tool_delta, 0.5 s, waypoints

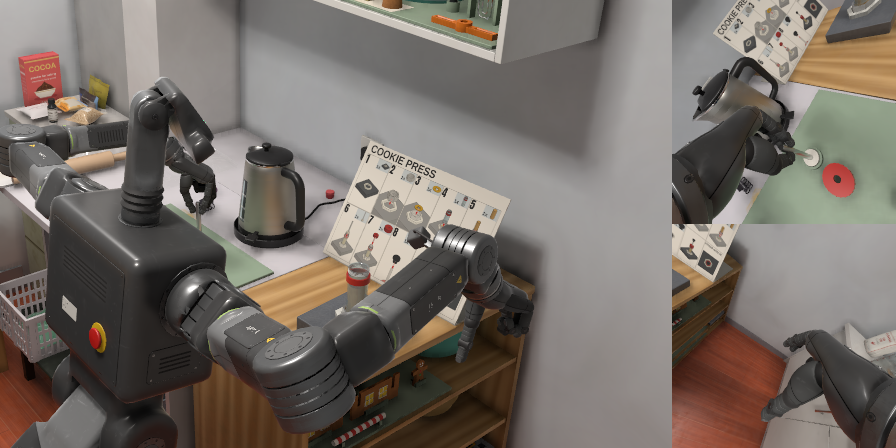R 266 783 1110, 0 100 0, 76 0 65, 96, tips 15 -12 123, 23 106 124, 6 106 125, -10 40 66, -21 39 60. L -285 984 1901, 0 100 0, -98 0 -18, 5, tips 15 -33 125, 24 -53 126, 6 -54 126, -10 -40 66, -21 -39 60. Base. Camera 1114, 2 47 88, 100 -4 0

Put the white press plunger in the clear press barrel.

R499501501t500500500i499500500m499500500r500500500l500500500 L505495472500500500495t500488497i499504497m500503498r500500495l501499495 B500500500
